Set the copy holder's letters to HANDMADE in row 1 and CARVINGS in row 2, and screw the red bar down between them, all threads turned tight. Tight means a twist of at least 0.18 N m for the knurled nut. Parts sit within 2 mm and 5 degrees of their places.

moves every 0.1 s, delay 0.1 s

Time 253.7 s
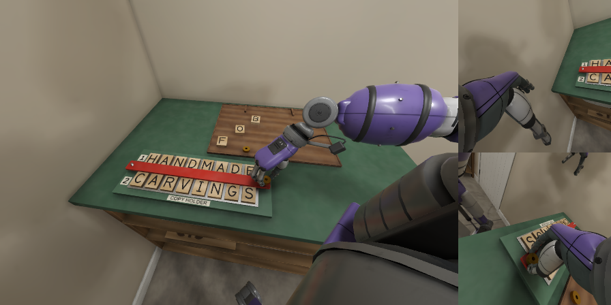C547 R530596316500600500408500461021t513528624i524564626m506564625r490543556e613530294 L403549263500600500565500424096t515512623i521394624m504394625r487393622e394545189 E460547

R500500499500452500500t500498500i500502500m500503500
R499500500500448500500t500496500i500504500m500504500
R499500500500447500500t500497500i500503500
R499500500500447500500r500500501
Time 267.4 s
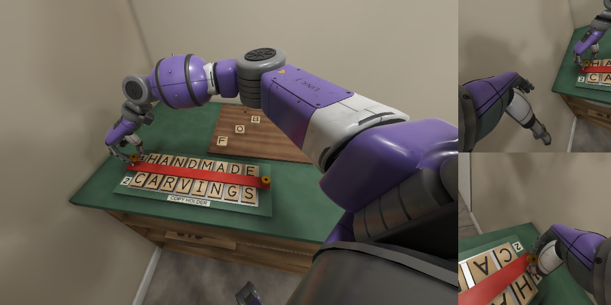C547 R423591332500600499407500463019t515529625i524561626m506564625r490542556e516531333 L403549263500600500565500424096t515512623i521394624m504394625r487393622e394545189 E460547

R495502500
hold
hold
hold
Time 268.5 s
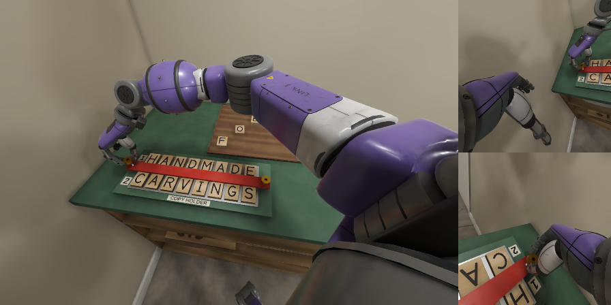C547 R420594332500600500407500463019t515529625i524561626m506564625r490542556e513533331 L403549263500600500565500424096t515512623i521394624m504394625r487393622e394545189 E460547

R501504501
R500504500
R500504500
R500504500
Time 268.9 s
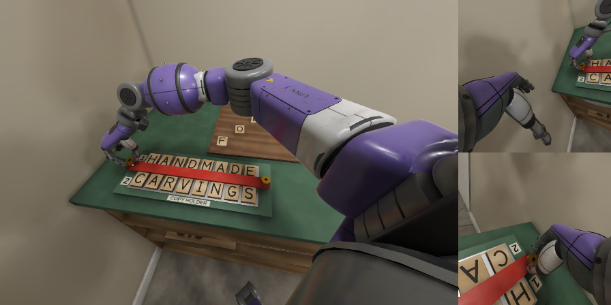C547 R420595332499600500407499463019t515529625i524561626m506564625r490542556e513534331 L403549263500600500565500424096t515512623i521394624m504394625r487393622e394545189 E460547

hold
R501504500
hold
hold
R501502499
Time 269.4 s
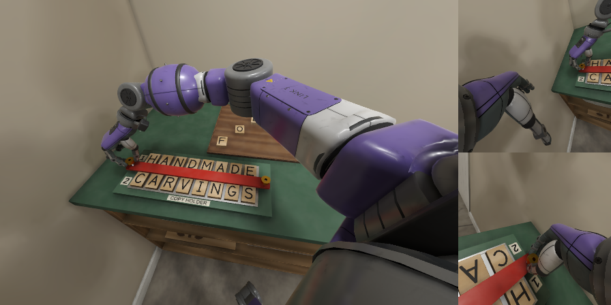C547 R420595333499600500407499463019t514529625i524561626m506563625r490542556e513534331 L403549263500600500565500424096t515512623i521394624m504394625r487393622e394545189 E460547

R501499499
R500497500
R500496500
R500496500
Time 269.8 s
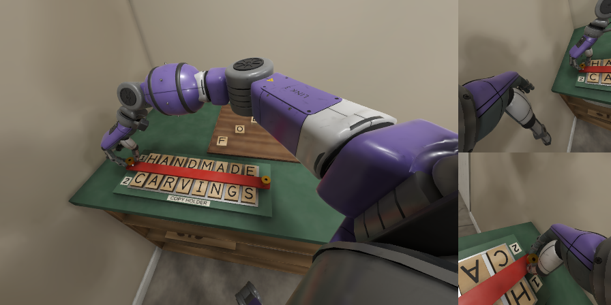C547 R420595332500600500407500463019t514529625i524561626m506563625r490542556e513534331 L403549263500600500565500424096t515512623i521394624m504394625r487393622e394545189 E460547

R500498500
hold
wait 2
R500501499
R500502499
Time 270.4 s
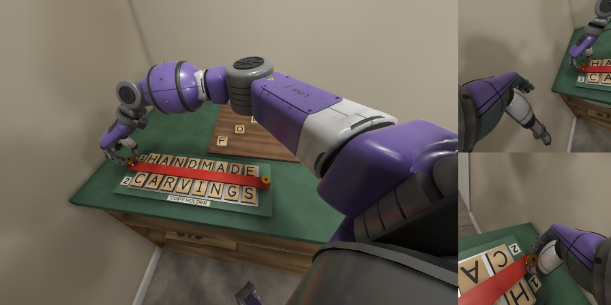C547 R420594332500600500407500463019t514529625i524561626m506563625r490542556e513534331 L403549263500600500565500424096t515512623i521394624m504394625r487393622e394545189 E460547

R500503499
hold
R500503500
R500503500
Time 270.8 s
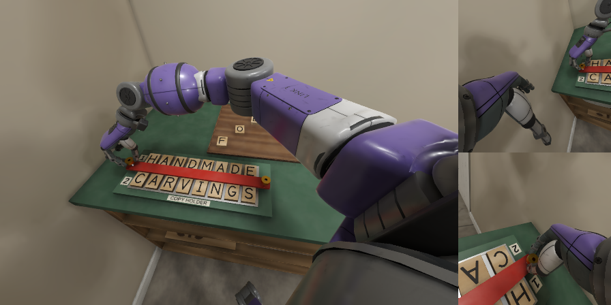C547 R420595332500600500407500463019t514529625i524561626m506563625r490542556e513534331 L403549263500600500565500424096t515512623i521394624m504394625r487393622e394545189 E460547

R500503500
R500504500
hold
hold
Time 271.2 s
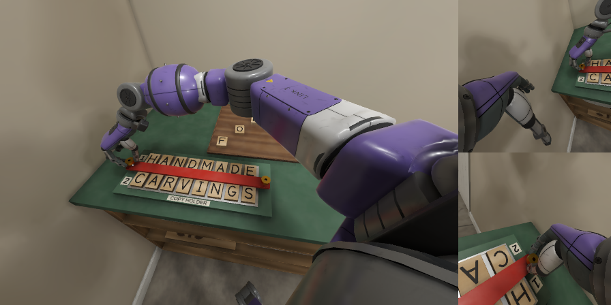C547 R420595332499600500407499463019t514529625i524561626m506563625r490542556e512535331 L403549263500600500565500424096t515512623i521394624m504394625r487393622e394545189 E460547

R501501500
R501499500
R500497500
R500496500
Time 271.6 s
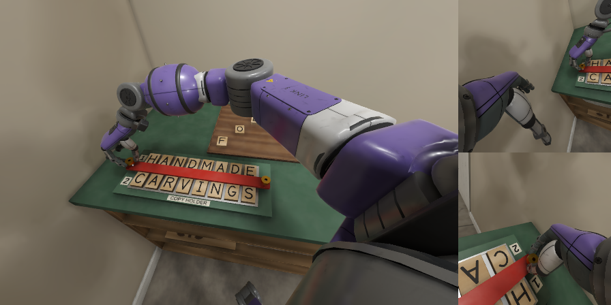C547 R420595332500600500407500463019t514529625i524561626m506563625r490542556e513534331 L403549263500600500565500424096t515512623i521394624m504394625r487393622e394545189 E460547

R500496500
R500498500
hold
Rt504520494r500501500
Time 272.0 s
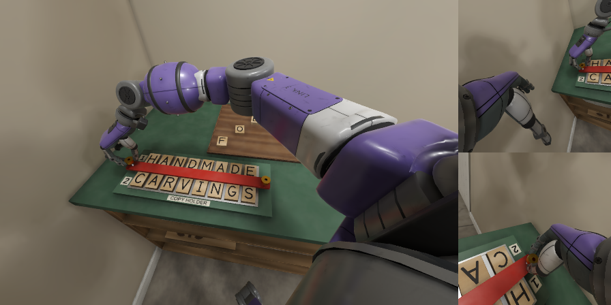C547 R420594332500600500407500463019t514529625i524561626m506563625r490542556e513534331 L403549263500600500565500424096t515512623i521394624m504394625r487393622e394545189 E460547

hold
hold
R500501499
R500502499
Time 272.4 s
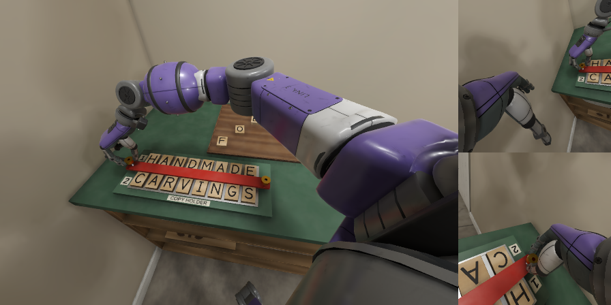C547 R420594332500600500407500463019t515529625i524561626m506563625r490543556e513534331 L403549263500600500565500424096t515512623i521394624m504394625r487393622e394545189 E460547

R500503499
hold
R501503500
R501503500e500498500
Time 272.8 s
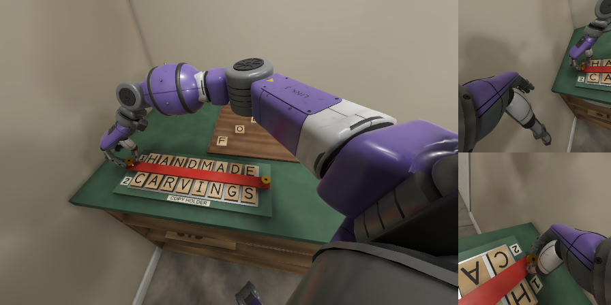C547 R420595332500600500407500463019t515529625i524561626m506563625r490543556e513534331 L403549263500600500565500424096t515512623i521394624m504394625r487393622e394545189 E460547

R500504500
hold
R500502500
hold
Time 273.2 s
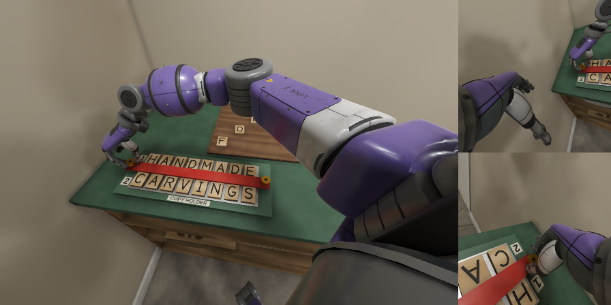C547 R420596332500600500407500463019t516528625i524561626m506563625r490543556e513534331 L403549263500600500565500424096t515512623i521394624m504394625r487393622e394545189 E460547

hold
R500501499500502500500
R500501499500505500500
R499501500500516499500
R499501500500527499500
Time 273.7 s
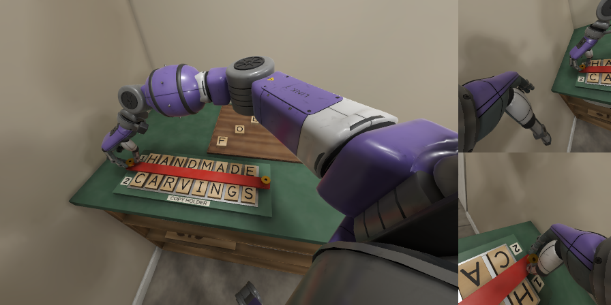C547 R420596332500600500404500473019t515528625i524561626m506563625r490543556e514532332 L403549263500600500565500424096t515512623i521394624m504394625r487393622e394545189 E460547

R499501500500531500500e500465500
R499501500500531500500
R500502500500531500500e494477496
R500502499500534499500e496502499
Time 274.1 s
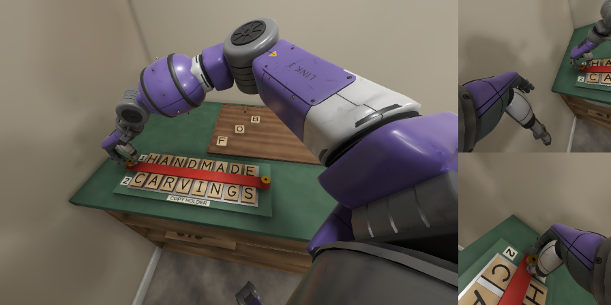C547 R420596332500600500401500511019t515528625i524560626m506563625r490543556e513521331 L403549263500600500565500424096t515512623i521394624m504394625r487393622e394545189 E460547

R499502500500540499500e496519500
R499502501500545500500
R500502501501549500500
R500502501501553499500
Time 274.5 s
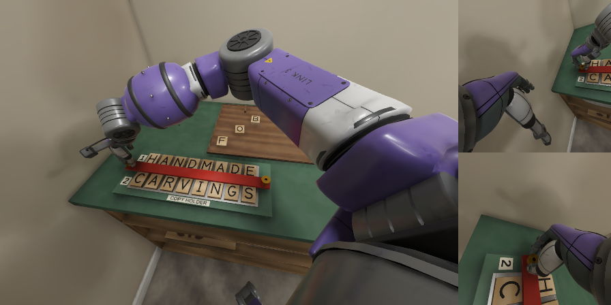C547 R420596332500600500430500571018t514529625i524560626m506563625r490543556e508525329 L403549263500600500565500424096t515512623i521394624m504394625r487393622e393545189 E460547

R500502501500555499500e459507477
R500502501500554499500
R500502500500554499500
R501502500500553499500
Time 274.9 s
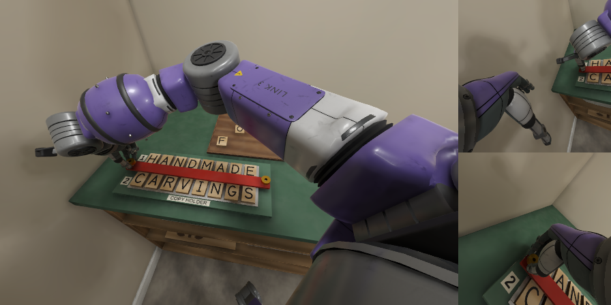C547 R420596332499600500490500599018t514528625i524560626m506563625r490543556e497527322 L403549263500600500565500424096t515512623i521394624m504394625r487393622e394545189 E460547

R501502499500544499500
R501502499500532499500e475518473
R501502499499518499500
hold
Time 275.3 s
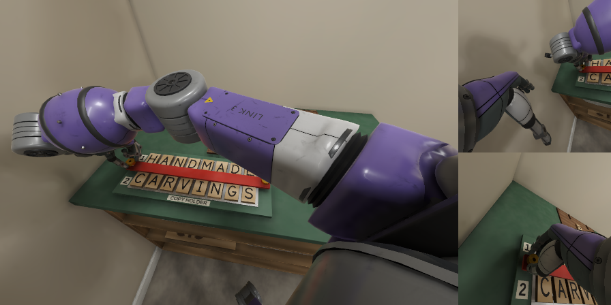C547 R420596333499600501545500589018t514529625i524560626m506564625r490543556e484534310 L403549263500600500565500424096t515512623i521394624m504394625r487393622e394545189 E460547

hold
Rt504519494i498491497
R501503499499498499500t502509498i499495499m500496499
R501503499499494499500t499500500i500499500m500501500e505505506
R501502500499484500500t500499500i500501500
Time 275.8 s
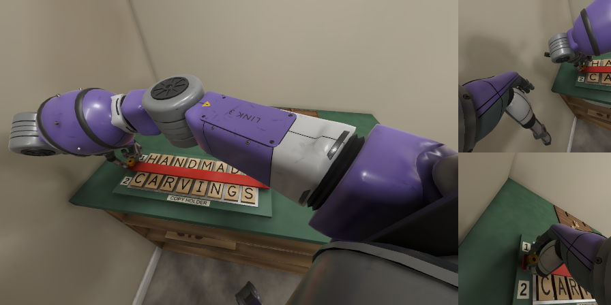C547 R420596333500600501545500590019t515528625i524561626m506564625r490543556e483535309 L403549263500600500565500424096t515512623i521394624m504394625r487393622e394545189 E460547

R501502500499472500500t500498500i500501500m500502500
R501501500500461500500t500498500i500502500m500502500
R501500500500455500500t499497500i500503500m500503500
R500499500499452500500t500497499i499508499m500504500r500498504
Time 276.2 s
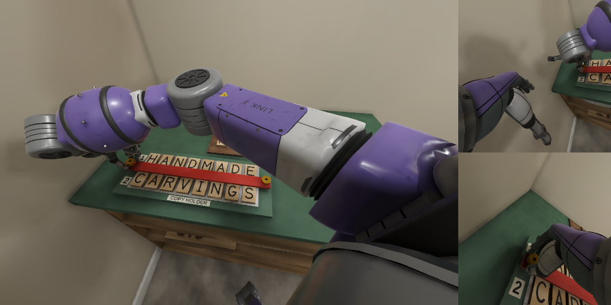C547 R420596332500600501510499599025t515525625i525563626m506566625r490543556e491534317 L403548263500600500565500424096t515512623i521394624m504394625r487393622e394544189 E460547

R500499500499452500500t500499500i499506499m500502500r500497506e538494525
R500500501499452501500i499503499r500497507
R501500501499451501500t500501500r500499506e535496518
R500500500499451501500
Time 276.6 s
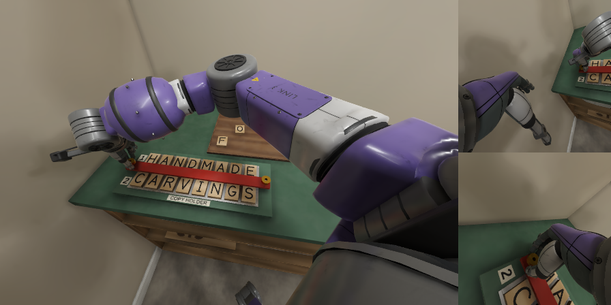C547 R420596332500600500443500582031t515523625i524570625m506569625r490540562e507532328 L403549263500600500565500424096t515512623i521394624m504394625r487393622e394545189 E460547

R500499500500452501500
R500499502500455501500t500501500r500500501
R499498502499461501500
R499499501499464501500
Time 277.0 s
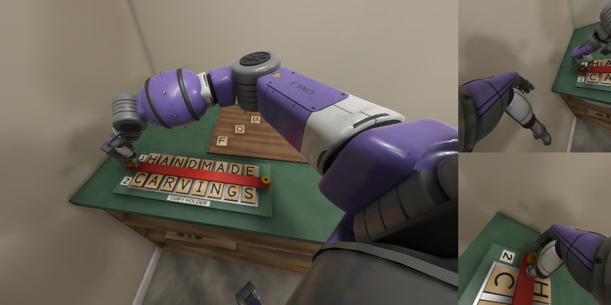C547 R420596332500600501404500527030t515524625i523569625m506569625r490540565e517532333 L403549263500600500565500424096t515512623i521394624m504394625r487393622e394545189 E460547

R500500500500463501500
R500500500500463500500
R500500501500465500500
R499500500500468500500
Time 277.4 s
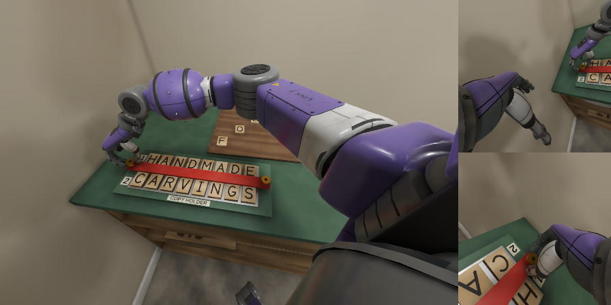C547 R420596332500600500403500475029t515525625i523569625m506569625r490540566e515538332 L403549263500600500565500424096t515512623i521394624m504394625r487393622e394545189 E460547

R500500499500478501500
R500500499500490500500
hold
hold
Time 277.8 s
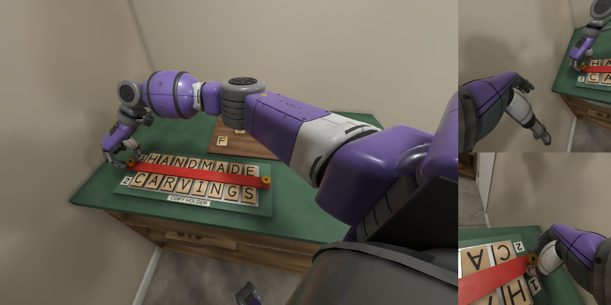C547 R420596332500600499416500445029t515525625i523569625m506569625r490540566e509542328 L403549263500600500565500424096t515512623i521394624m504394625r487393622e394545189 E460547

R500500501500502500500t500502500m501499500
R500500500500506500500t500506500i500496500m501495500
R500501500500517500500
R500500500501527500500t500501500i500496500m500495500
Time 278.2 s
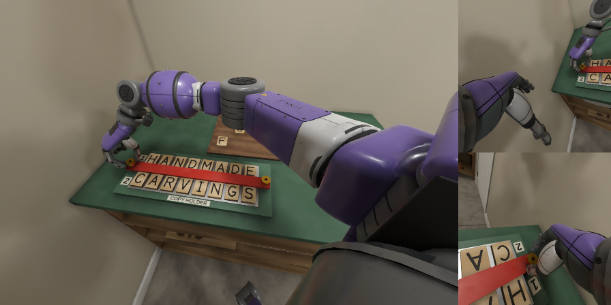C547 R420596332500600500414500448026t515527625i523568625m507567625r490540566e510541329 L403549263500600500565500424096t515512623i521394624m504394625r487393622e394545189 E460547

R500500500500534500500i500496500
R500500500500537500500t501506499i500499500
R500500500500538500500t502514497i499496499m499496498r500500498e509488505
R500500500500539500500t502519495i499493498m499494497r500500497
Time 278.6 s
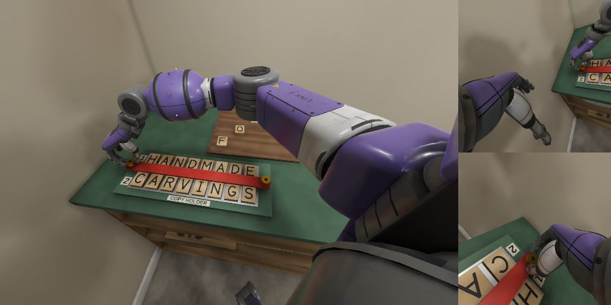C547 R420596332500600500400500490022t514527625i524565626m507564626r490540566e517537332 L403549263500600500565500424096t515512623i521394624m504394625r487393622e394545189 E460547

R500500499499540500500t503519494i499492498m500493497
R499500499500543500500t504518494i499491497m500493497r500500497
R499500499500548500500r500500497
R498500499500549500500
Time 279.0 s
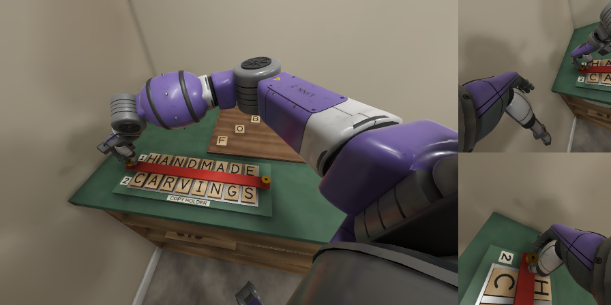C547 R420596332500600500412500548018t513531624i524565625m506562625r490540562e516534332 L403548263500600500565500424096t515512623i521394624m504394625r487393622e393544189 E460547

R498500500500550499500r500500497e463502482
R498500500500550499500
R499500500500551499500t506519494m500494498r500501497
R499500500500550499500e460506471
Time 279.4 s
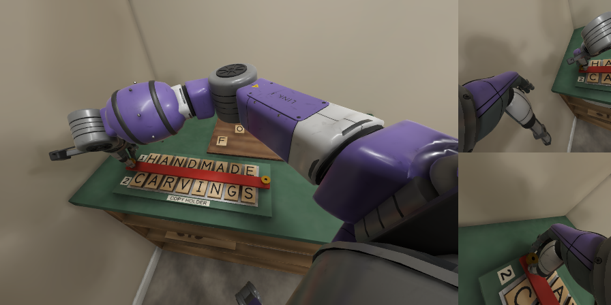C547 R420596332500600500464500593018t512529624i524563625m506562624r490540559e503536326 L403549263500600500565500424096t515512623i521394624m504394625r487393622e393545189 E460547

R499500500500549499500
R499500500500543499500t508520494r500501499
R499500500500533499500
R499500500500520499500
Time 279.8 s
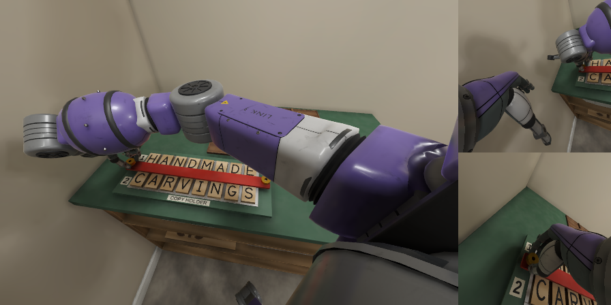C547 R420596332499600500530500595018t511530624i524563625m506562625r490541557e488539314 L403549263500600500565500424096t515512623i521394624m504394625r487393622e394545190 E460547

Rt509520494r499501499
hold
R499500501500501500500
hold
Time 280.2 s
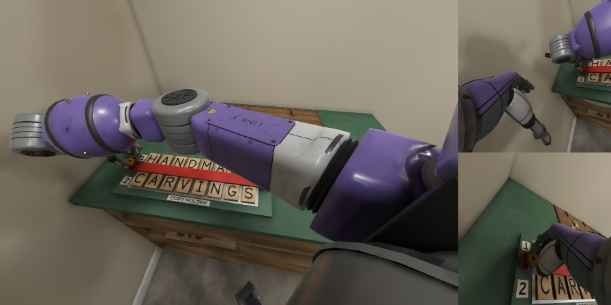C547 R420596332500600500546500589018t512530624i524563625m506562625r489543556e483540309 L403549263500600500565500424096t515512623i521394624m504394625r487393622e393545189 E460547

hold
R499500500500500500500
hold
hold
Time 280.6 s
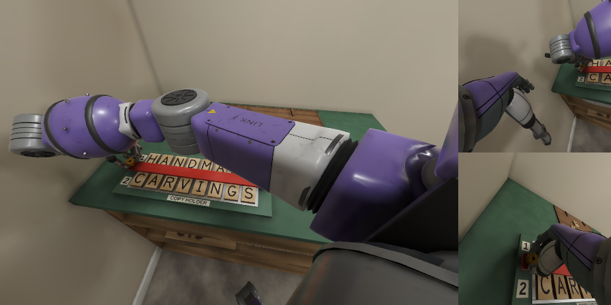C547 R420596332499600501546499589018t512530624i524564625m506562625r489543555e483540309 L403549263500600500565500424096t515512623i521394624m504394625r487393622e393545189 E460547

R499500501
Rt508517495
R499500501499499500500t504508498i499497499m500497499
R499500501499497499500t500499500i500501500m500501500
R499500502499488499500i500501500
R499500501499476500500t500499500i500502500m500502500
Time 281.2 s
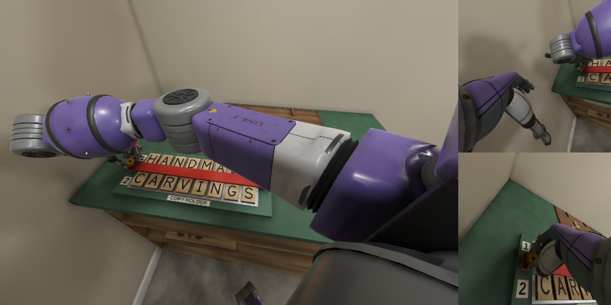C547 R420596332500600501544499590020t512529624i524564625m506562625r489543555e484540309 L403549263500600500565500424096t515512623i521394624m504394625r487393622e393545189 E460547

R500501501499464500500t501499500i500502500m500502500
R500501500499456500500t501498500i500504500m500503500e535493531
R501500500499452500500i500501500
R501500500499452500500t500499499
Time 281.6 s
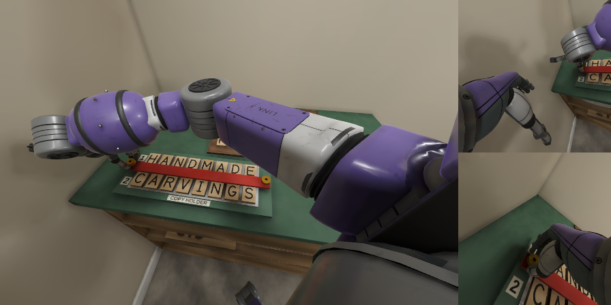C547 R420596332499600501497499600026t513525625i524567625m506566625r489543555e495538320 L403549263500600500565500424096t515512623i521394624m504394625r487393622e394545189 E460547

R501500500499451500500e538495523
R500500500499450500500t500499500m500501500r500499503
R500500500499450500500t501500500i500501500r501498506
R500500501499451500500m500501500r501497507e526497511
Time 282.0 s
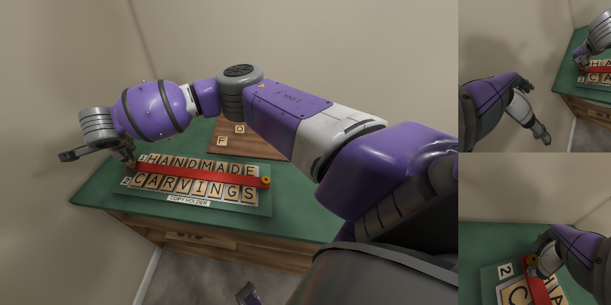C547 R420596332500600500433500575028t513524624i524567625m506567625r489543556e510536330 L403549263500600500565500424096t515512623i521394624m504394625r487393622e394545189 E460547

R500500501499455501500t502501500m500501500r500499506e516494507
R499499501499459501500r500500504
R499499501500462501500r500500503
R500500501500462501500
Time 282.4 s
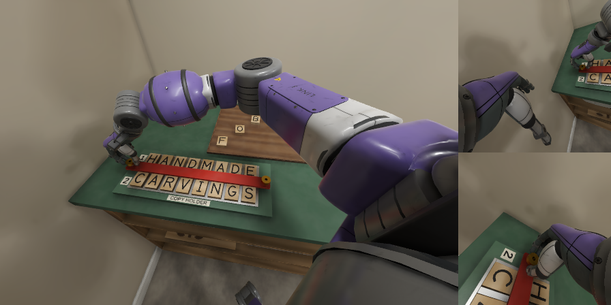C547 R420596332501600500402501517029t515525624i524568625m506568625r490540564e517535333 L403549263500600500565500424096t515512623i521394624m504394625r487393622e394544189 E460547

R500500501499463501500
R500500500499464500500
R499500499500467500500
R499500499500475501500
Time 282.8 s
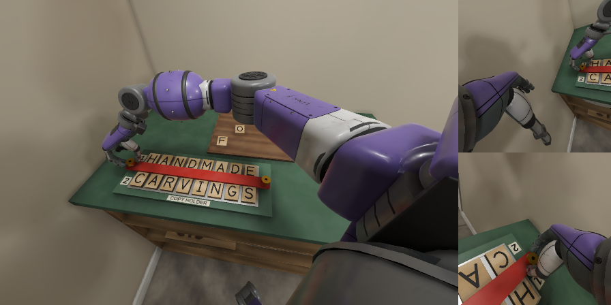C547 R420596332500600500406500465029t515525624i524568625m506569625r490540566e514541331 L403549263500600500565500424096t515512623i521394624m504394625r487393622e394545189 E460547

hold
R501500500501497500500
Re500495501
hold
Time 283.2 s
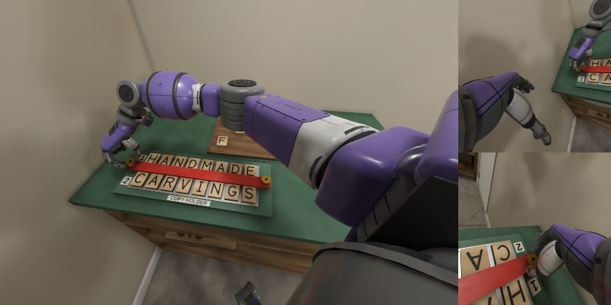C547 R420596332500600500416500445029t515525624i524568625m506569625r490540566e509542328 L403549263500600500565500424096t515512623i521394624m504394625r487393622e394545189 E460547

hold
hold
R500500500500502500500t500504500i500497500m500495500
R500500500500506500500
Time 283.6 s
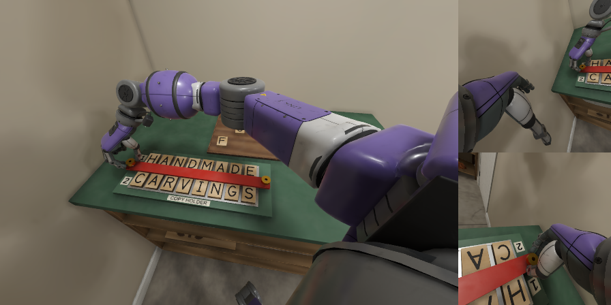C547 R420596332500600500416500445028t515525624i524568625m506568625r490540566e509541328 L403549263500600500565500424096t515512623i521394624m504394625r487393622e394545189 E460547

R500500500500516500500t500504500i500497500m500495500
R500500501500527500500t500499500i500497500m500495500
R500500500500535500500i500496500m500495500
R500500500500537500500t501503499i499500500m500499499e513480508
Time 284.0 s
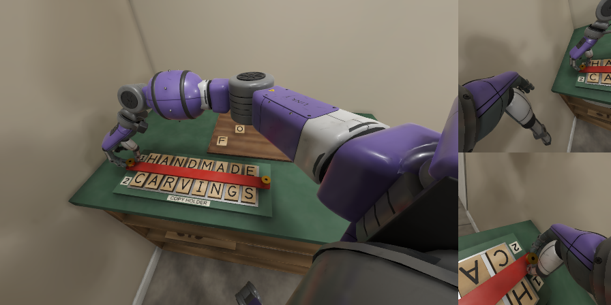C547 R420596332500600500404500472022t514527624i524565625m506563626r490540566e514540331 L403549263500600500565500424096t515512623i521394624m504394625r487393622e394545189 E460547

R500500500499537500500t502511498i499498499m500497498r500500499e507485504
R501501499499538500500t502517496i499496499m500494497r500500497e504502501
R500500499500540500500t502518495i499493498m499492497e498511498
R499500499500544500500i499492498m499491496r500500497
